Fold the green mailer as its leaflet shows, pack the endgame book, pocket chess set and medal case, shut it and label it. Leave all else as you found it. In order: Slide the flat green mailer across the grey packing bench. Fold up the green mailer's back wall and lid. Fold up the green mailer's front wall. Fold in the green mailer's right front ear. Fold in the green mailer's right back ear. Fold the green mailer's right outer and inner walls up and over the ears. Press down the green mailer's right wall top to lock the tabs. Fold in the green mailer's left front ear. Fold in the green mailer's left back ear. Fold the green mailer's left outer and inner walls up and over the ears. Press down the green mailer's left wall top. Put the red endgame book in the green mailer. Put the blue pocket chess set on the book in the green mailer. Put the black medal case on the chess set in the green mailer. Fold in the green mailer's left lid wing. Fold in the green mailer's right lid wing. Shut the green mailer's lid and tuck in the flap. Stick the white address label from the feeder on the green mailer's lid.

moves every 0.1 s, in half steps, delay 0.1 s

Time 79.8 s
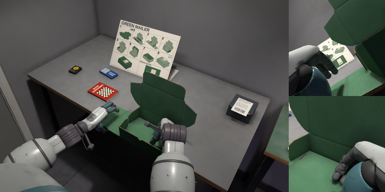C542 R514717424461591516544503590027t522534653i530581654m506582655e514687279 L463720454539574555457567440090t521498653i530387655m505387655e343697334

L502444506496500495500
Rm498516505 L501446508493500492500t500499500
L505446509493502490500t500498500
L511448507489502487500
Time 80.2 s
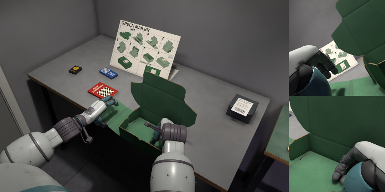C542 R514717424461591516544503590027t522534653i530581654m506583655e514687279 L463709455541574553460567438092t521499653i530387655m505387655e339695339

L514446504489500485500t500497501
Rm499514504 L516450499488498483500t501496501
Rm499513504 L522454491485496480500
L529464484482494478500t501496500e528512489
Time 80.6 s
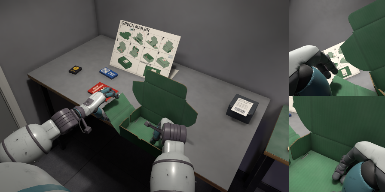C542 R514717424461591516544503590028t522534653i530581654m505584655e514687279 L465697455549573547467566433092t520499653i530387655m505387655e338694344

Rm499512504 L539476483481496479500t501496500e532512494
L540496487481502487500e525506507
Rm499511504 L532518494487508500500t502499500e504496526
Rm499510504 L524536496495512510500e483486545
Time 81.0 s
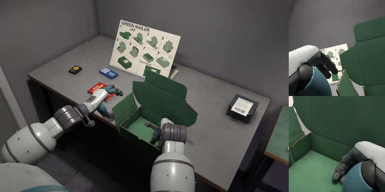C542 R514717424461591516544503590028t522534653i530581654m506584655e514687279 L472692451558571539477560424088t521495653i530387655m505387655e344696343

L520540498499516515500t502501500e469478560
Rm499509505 L522528497499522517500t502502500
L523518495499528517500
L525510494501534516500t502503500
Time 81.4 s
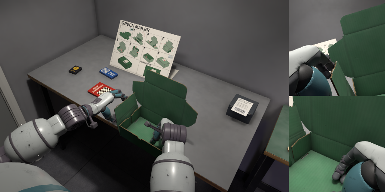C542 R515717424462591516544503590028t522534653i530581654m506584655e514687279 L477699449555578531462556426087t521495653i530387655m505387655e338691356

Rm499509504 L525506492502536518500t501502500
Rm499509504 L523506493502536518500t499501500
Rm499508504 L522506491500536519500i501500500
L522506491500536519500
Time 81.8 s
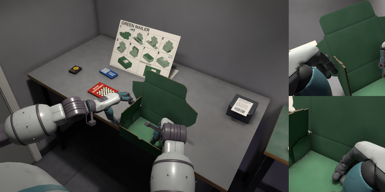C542 R515717425462591516544503590027t522534653i530581654m506583655e514687279 L481700447550584520439551440090t523497653i529387654m506387655e330677380

L522506491500534521500
Rm498508504 L522508489499534523500
Rm498508504 L520508489500530527500
L517510493500526532500i502502501
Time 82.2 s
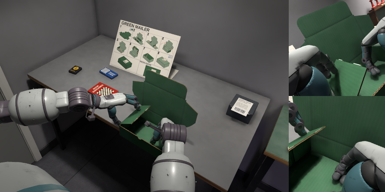C542 R515717425462591516544503590027t522534653i530581654m506582655e514687279 L485702444540591511419541457090t522497653i529386654m506387655e329660402

L518514492498522532500
Rm499507503 L518516496497516535500
L515524500491508537500i500501500
L512522505490502533500i499500500
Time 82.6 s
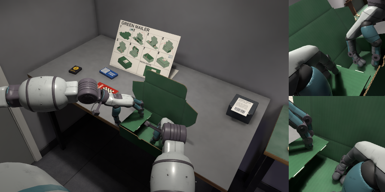C542 R515717425462591516544502590027t522534653i530581654m505583655e514687279 L487705443520598506407521470090t522497653i531387655m505386654e338650415

Rm499506503 L508514504494498519500m501501500
hold
hold
L501504504498500501500
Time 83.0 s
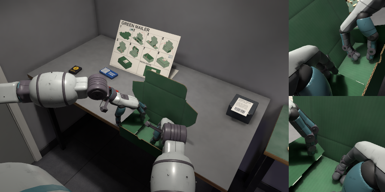C542 R515717425461591516544503590027t522534653i530581654m506582655e514687279 L487707442505600502405506470090t522497653i530387655m506385654e345649419

Rm499505503 Lm500503501
Lm500504501
Lm499504501
Lm499504500
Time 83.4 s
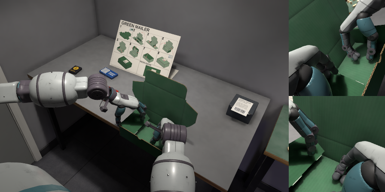C542 R515717425461591516544502590027t522534653i530581654m506582655e514687279 L487707442506600502405506470090t522497653i530387655m507385655e346649419

Rm499505503 L502506506499498503500t500498500m499503500
Rm499504503 L506514517496496508500t500495500i500503500m500505500
L511524528496492514500
L510528524495496512500t500495500m499505500
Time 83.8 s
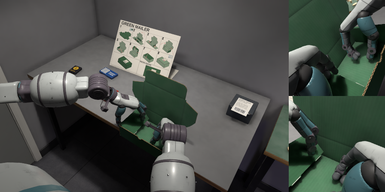C542 R515717425462591516544502590027t522534653i530581654m506583655e514687279 L487708443504600501405504470087t522496653i530388655m506388654e347649419

L504524511496500508500t500496500i500503500m499505500
Rm499504503 L497516505499504504500t500496500m499505500
L496512501499506504500t500496500i500503500m499499500
L498510501499508504500t500496500i500503500
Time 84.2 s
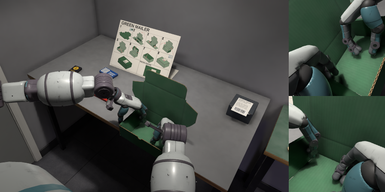C542 R515717425461591516544503590027t522534653i530581654m506582655e514687280 L488713446497600499405497470078t522490653i530392655m506391655e352649420

Rm499504503 L500508500499510504500t499496500
L502508499497512505500t499496500i500503500
L501508497497514505500t500496500i500503500
L499508498499516504500i500503500
